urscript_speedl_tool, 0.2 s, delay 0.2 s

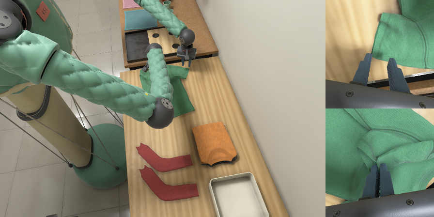R -96 1023 922, 0 100 0, -85 0 53, 4. L 85 1013 1010, 0 100 0, -96 0 28, 30. Base. Camera 1073, -5 83 56, 100 6 0

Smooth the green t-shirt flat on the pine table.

speedl(in_tool([-0.090, 0.020, 0.025, 0.01, -0.03, -0.63]), a=5) # right
rq_move(242) # right
speedl(in_tool([-0.002, -0.001, 0.002, 0.00, 0.00, 0.00]), a=5) # left
rq_move(186) # left
set_base([0.000, 0.000, 0.00])
